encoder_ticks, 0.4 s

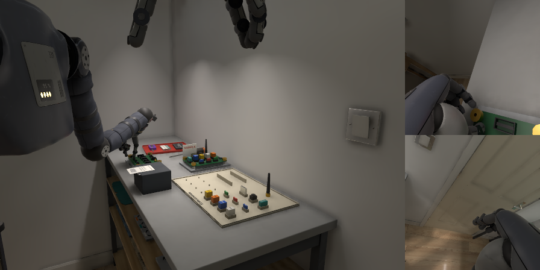R joints 118 73 -77 131 91 -95 58, 399 -270 454, 0 0 -100, 100 0 0, 96, tips 15 -12 123, 21 106 124, 4 106 125, -13 107 122, -28 104 102. L joints -1 24 64 85 -27 -104 81, 124 708 43, 0 0 -100, 90 -44 0, 16, tips 15 -25 124, 15 -68 126, 7 -44 74, -10 -40 67, -22 -39 60. Torso joints 819. Base. Camera 390 -574 414, 6 97 -21, 100 -6 0
3394,2883,1172,3543,3086,966,2707,96,15,-12,123,21,106,124,4,106,125,-13,107,122,-28,104,102,2042,2326,2774,3019,1740,863,2967,16,15,-25,124,15,-68,126,7,-44,74,-10,-40,67,-22,-39,60,819,0,0,2048

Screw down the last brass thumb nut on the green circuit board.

3394,2883,1172,3543,3086,966,2707,96,15,-12,123,21,106,124,4,106,125,-13,107,122,-28,104,102,2043,2327,2773,3017,1740,863,2966,7,15,-32,124,16,-59,125,6,-44,74,-10,-40,66,-21,-39,60,819,0,0,2048
